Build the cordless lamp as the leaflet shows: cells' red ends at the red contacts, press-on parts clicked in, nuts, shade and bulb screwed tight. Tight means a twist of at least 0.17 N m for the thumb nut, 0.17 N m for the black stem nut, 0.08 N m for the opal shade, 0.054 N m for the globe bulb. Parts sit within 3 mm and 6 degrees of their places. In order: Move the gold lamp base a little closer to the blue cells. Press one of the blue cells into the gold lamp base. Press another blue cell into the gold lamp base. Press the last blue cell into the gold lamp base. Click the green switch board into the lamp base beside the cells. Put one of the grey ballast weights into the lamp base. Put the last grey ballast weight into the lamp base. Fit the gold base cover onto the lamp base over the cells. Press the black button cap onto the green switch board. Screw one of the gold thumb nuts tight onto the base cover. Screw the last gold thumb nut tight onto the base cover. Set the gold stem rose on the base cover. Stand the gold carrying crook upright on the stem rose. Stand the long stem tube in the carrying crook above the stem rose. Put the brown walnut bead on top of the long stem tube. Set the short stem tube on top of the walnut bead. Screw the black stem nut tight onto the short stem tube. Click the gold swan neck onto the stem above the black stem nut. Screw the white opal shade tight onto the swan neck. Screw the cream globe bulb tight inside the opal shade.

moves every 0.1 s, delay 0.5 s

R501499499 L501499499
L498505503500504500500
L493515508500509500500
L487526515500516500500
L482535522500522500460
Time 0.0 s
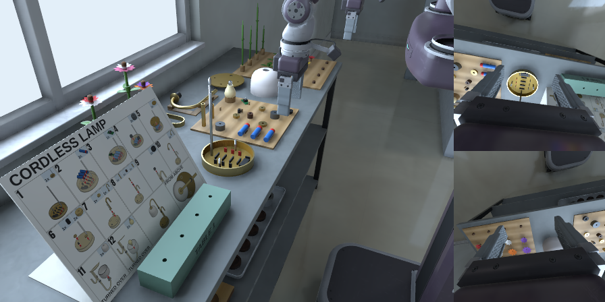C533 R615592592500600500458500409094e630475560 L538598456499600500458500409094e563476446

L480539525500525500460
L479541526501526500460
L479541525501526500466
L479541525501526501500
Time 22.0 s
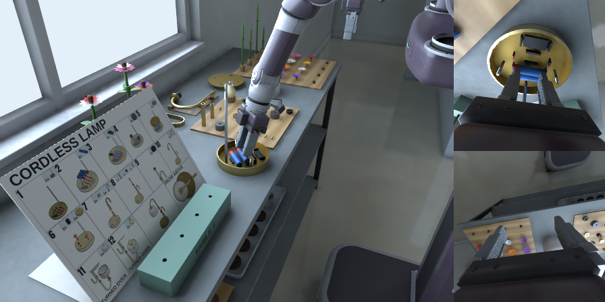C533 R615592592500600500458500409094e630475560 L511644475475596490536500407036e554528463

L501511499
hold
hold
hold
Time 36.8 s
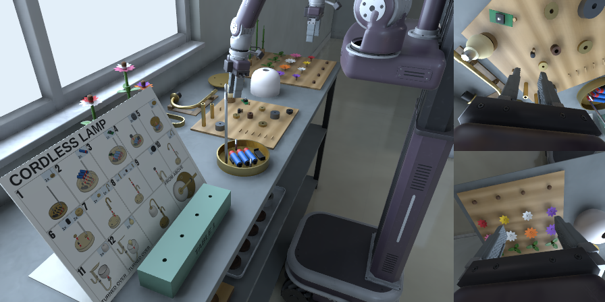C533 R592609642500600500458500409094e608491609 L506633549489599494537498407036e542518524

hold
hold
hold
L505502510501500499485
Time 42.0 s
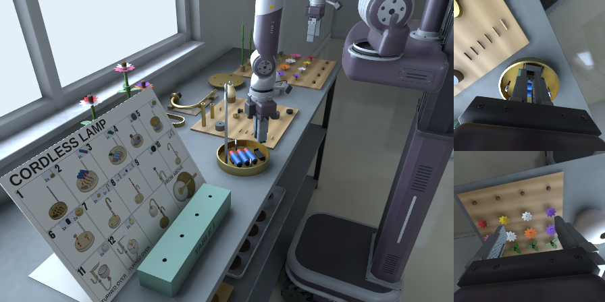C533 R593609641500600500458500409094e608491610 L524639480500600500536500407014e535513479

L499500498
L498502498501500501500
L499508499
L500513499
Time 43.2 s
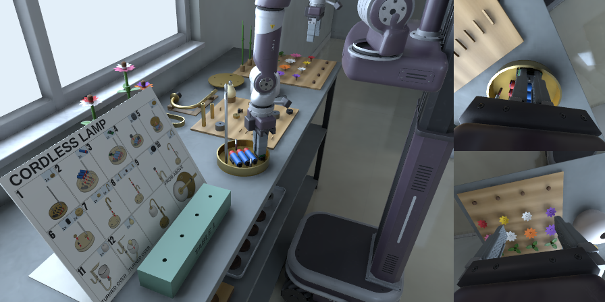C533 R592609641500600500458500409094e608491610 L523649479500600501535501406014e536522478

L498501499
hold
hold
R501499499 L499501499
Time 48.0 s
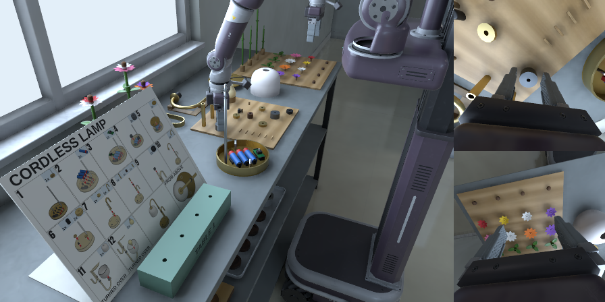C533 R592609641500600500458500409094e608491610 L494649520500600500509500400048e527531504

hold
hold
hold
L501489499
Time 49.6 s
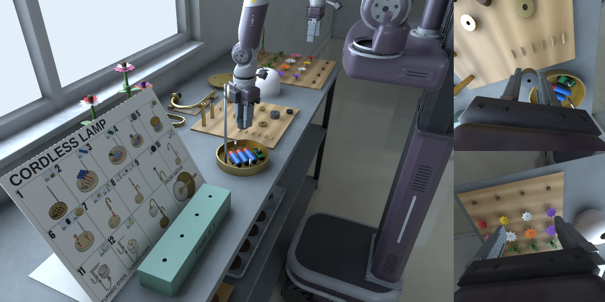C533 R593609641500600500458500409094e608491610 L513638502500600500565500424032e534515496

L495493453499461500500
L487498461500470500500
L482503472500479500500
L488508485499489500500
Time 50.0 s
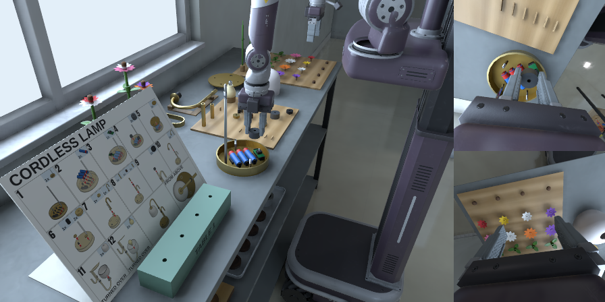C533 R592609641500600500458500409094e608491611 L521634479500600501599500487032e535508478

L496511494
L500507499
hold
hold
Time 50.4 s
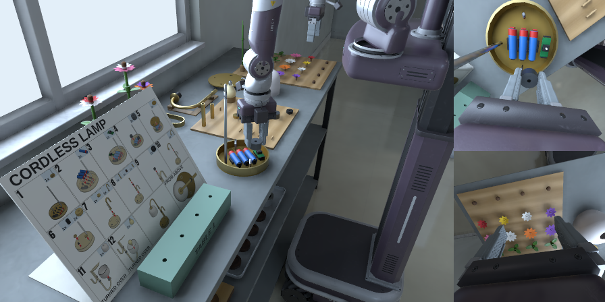C533 R592609641500600500458500409094e608491611 L516633463500600501595499533032e534508465

L500499499
L500500499
L499504500
L499507500501500501500
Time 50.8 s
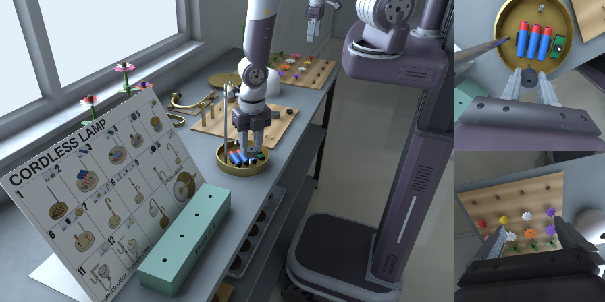C533 R592609641500600500458500409094e608491610 L515636462500600500594500535032e533512464

L500508500
L500508500
L500509500
L500512500
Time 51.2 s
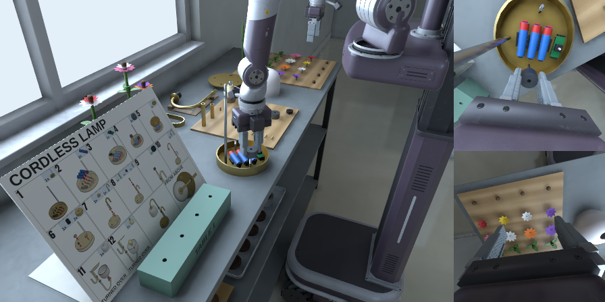C533 R592609641500600500458500409094e608491610 L515637462500600500594500535032e532512464

L500514499
L500514499
L500513500
L500510500
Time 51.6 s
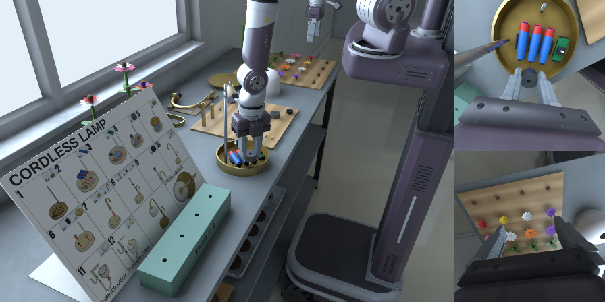C533 R592609641500600500458500409094e608491610 L515642462500600501594500535031e531516464

L500506499
hold
hold
L501499500500500500508
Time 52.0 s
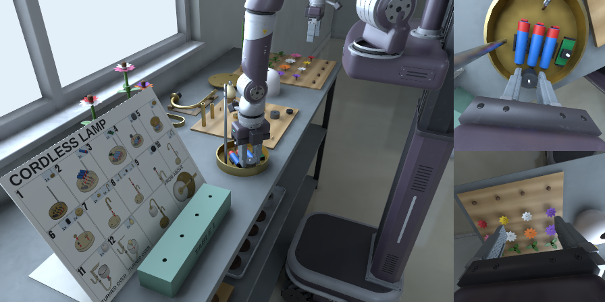C533 R592609641500600500458500409094e608491611 L515648462500600501593500535031e529523463

hold
hold
L501499499
hold
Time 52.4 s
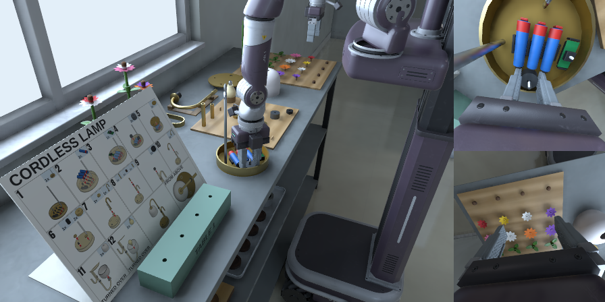C533 R592609641500600500458500409094e608491610 L515650462499600501594500535031e529524463

hold
hold
L501489500
L502479503
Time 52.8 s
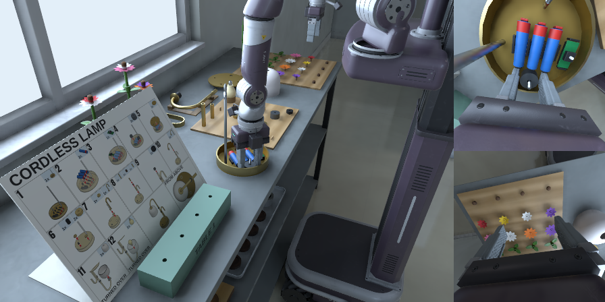C533 R592609641500600500458500409094e608491610 L515650462499600501594500535039e529524463

L506476515500504500500
L511479528500509500500
L514486538500512500500
L516494543500513500509
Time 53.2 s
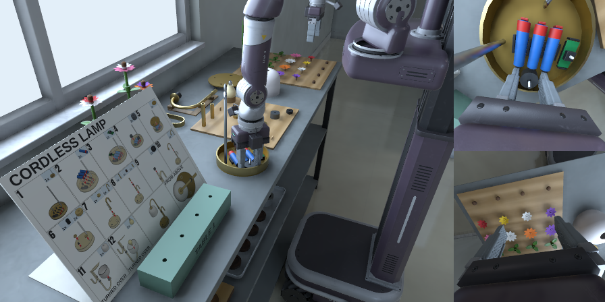C533 R592609641500600500458500409094e608491610 L515649462500600501594500535039e529524463

L517497545500514500500
L517498546500514499500
L516497546501513499500
L515497546501514499500
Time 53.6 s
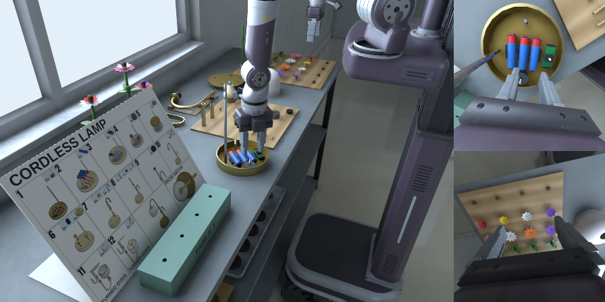C533 R592609641500600500458500409094e608491610 L518640470499600501596501527039e531515469

L516497546500514500500
L515497546500514500500
L515497547501514499500
L514497546501513499500
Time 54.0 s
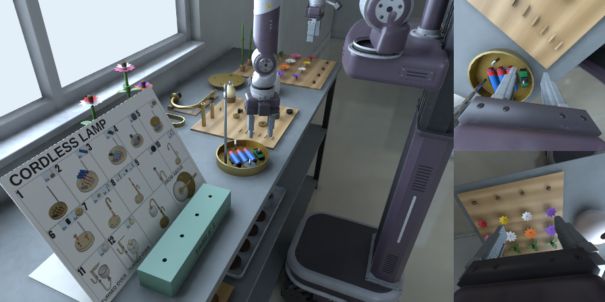C533 R592609641500600500458500409094e608491610 L525639491499600500600501507048e534513486

L512497539501511500500
L510498532501510500500
L508498529501509500500
L508499528500508500500
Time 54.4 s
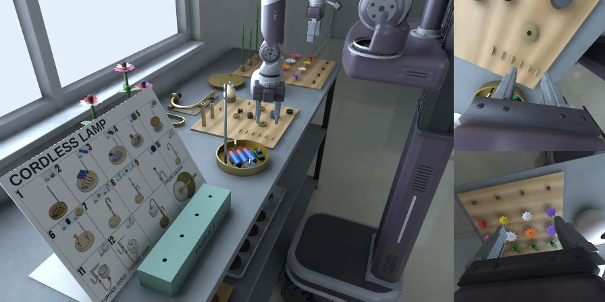C533 R592609641500600500458500409094e608491610 L532638511499600500599500486048e538512505

L508502528500508499500
L508505528500508499500
L505508518500505500500
L501510506
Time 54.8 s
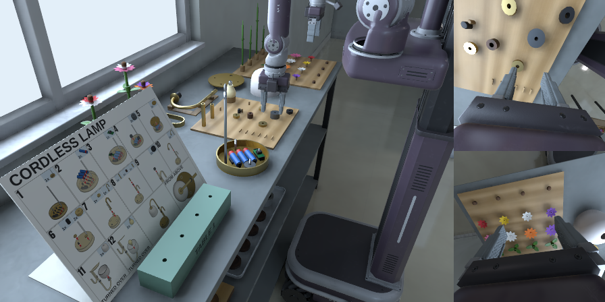C533 R593609641500600500458500409094e608491610 L538637529499600500595501468048e545511522

L499507500
hold
hold
hold
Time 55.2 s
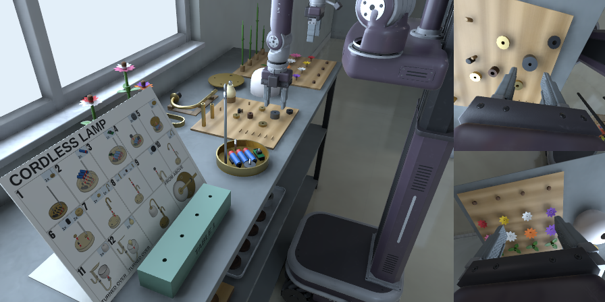C533 R593609642500600500458500409094e608491610 L542640539501600500591499458048e548514532

L502507500
L503515500
L503516499
L501512499
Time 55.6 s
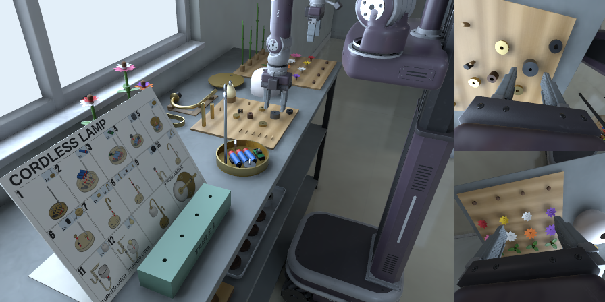C533 R592609641500600500458500409094e608491610 L542642540500600500591500458048e547516532

L501507499
hold
hold
L500499499501500500480
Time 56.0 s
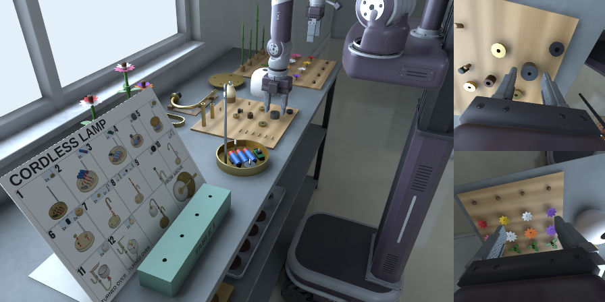C533 R592609642500600500458500409094e608491610 L542647540500600499591500458048e547520534

hold
hold
hold
hold
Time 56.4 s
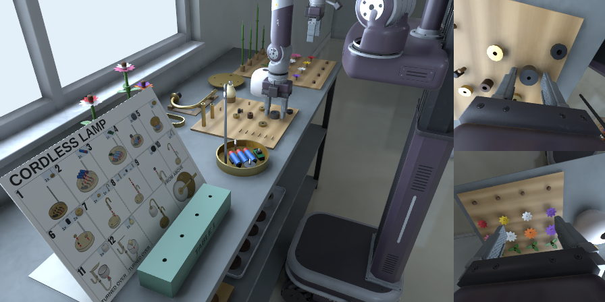C533 R592609641500600500458500409094e608491610 L543649540500600500591500458048e547522534

hold
L500489498
L498480495500499500500
L492480486500494500500
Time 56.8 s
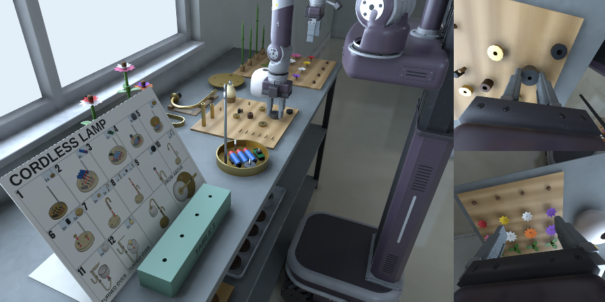C533 R592609641500600500458500409094e608491610 L542649540500600500591500458031e548522533

L485484476500490500500
L480487468500487500500
L479490464500486500500
L479492462500485500500
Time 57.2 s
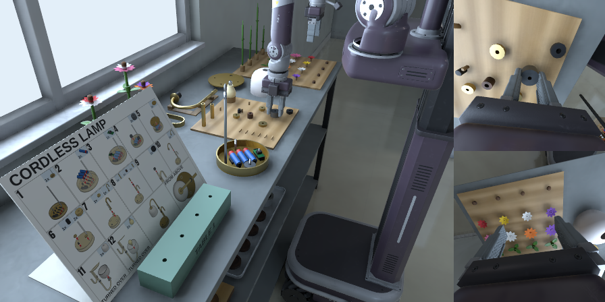C533 R592609642500600500458500409094e608491610 L542645540500600500591500459031e548518532

L479493462500485500500
L479494463500485500500
L480495464500486500500e485497470
L481495467500487501500e488497471
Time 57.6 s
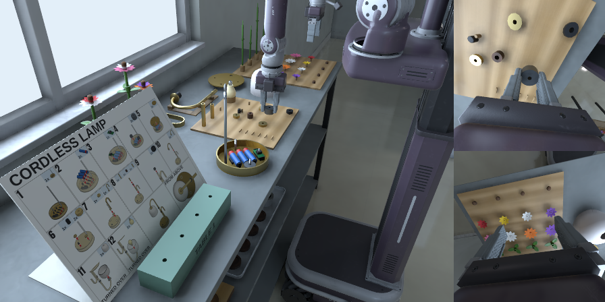C533 R592609641500600500458500409094e608491610 L534639530500600500596500473031e543513524

L483495469499488500500e489497475
L482494471499488500500e489497476
L482495471499488500500e491498476
L480495470500487500500e492498473
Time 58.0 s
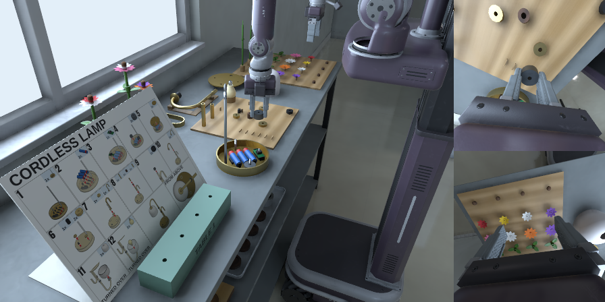C533 R592609641500600500458500409094e608491610 L524636514500600500600500496031e534510510

L479496469500487500500e492500473
L481499471500488501500e493502477
L485502476499490501500e493505482
L492506487e494508491
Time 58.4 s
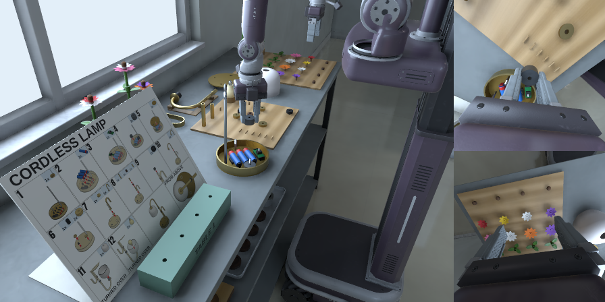C533 R592609641500600500458500409094e608491610 L515634499500600500599500517031e529508495

Re500501501 L498509496500498500500e496511498
L500507499
hold
hold
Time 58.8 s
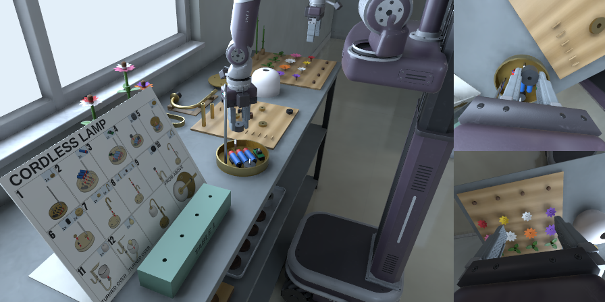C533 R592609641500600500458500409094e608491610 L506633487500600500594500534031e525509484

hold
L502500501500501501500
L502501502
L502504501
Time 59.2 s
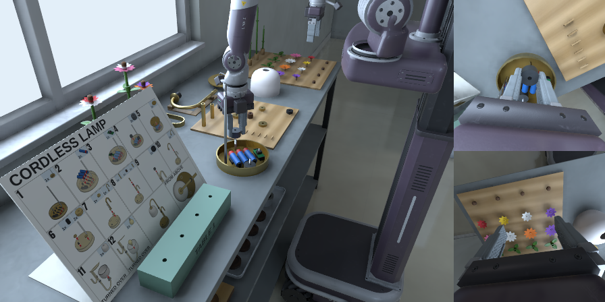C533 R592609641500600500458500409094e608491610 L505636486500600500593500536031e524512483

L501508500500501500500
L501508499
L501508499
L501510499
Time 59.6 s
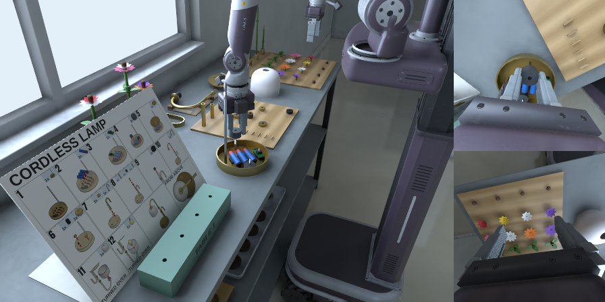C533 R592609641500600500458500409094e608491610 L506637487499600500594501535031e524512484

L500512500
L500513500
L501514500
L501513499
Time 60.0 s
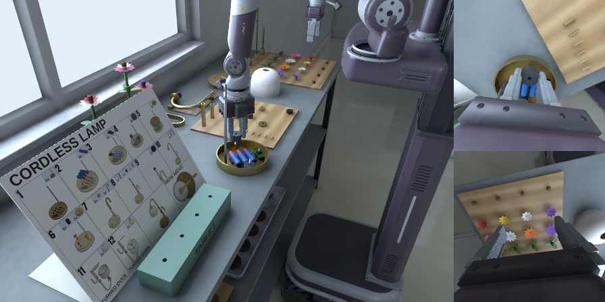C533 R592609641500600500458500409094e608491610 L506641487500600500594500534031e523516484

L501510499
L501505499
hold
hold
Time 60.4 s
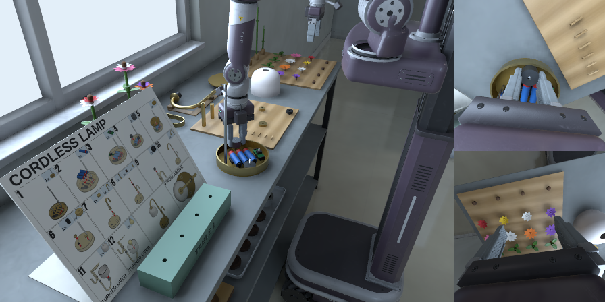C533 R592609641500600500458500409094e608491610 L506647487500600500594500534031e521522485

L501500500500500500510
L501500500500500500508
hold
L500499499
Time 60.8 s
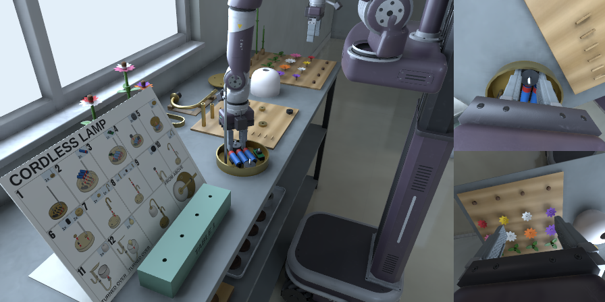C533 R592609641500600500458500409094e608491610 L506650487500600500594501534031e520524485

hold
hold
hold
L501488500
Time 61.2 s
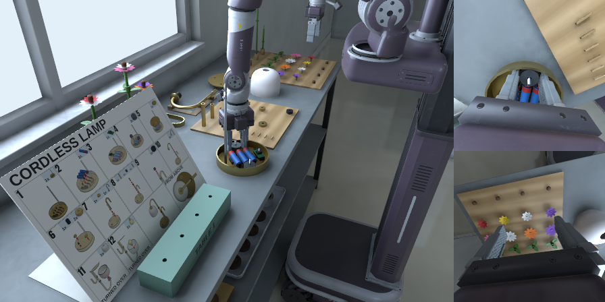C533 R592609641500600500458500409094e608491610 L506650487500600500594500534039e520525485

L501477502500501501500
L504476513501508506500
L507481524502515511509
L507484533502520514500
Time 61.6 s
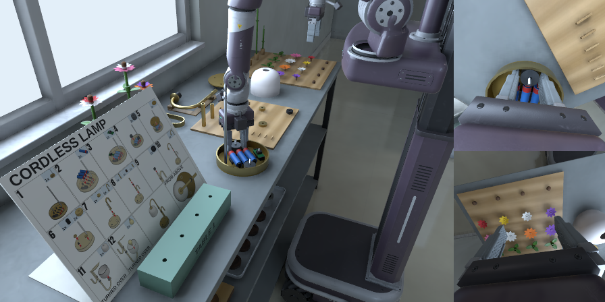C533 R592609641500600500458500409094e608491610 L506650487500600500594500534039e520525485

L507486540503522516500
L506487546504524517500
L504487550505524517500
L503487552506523516500
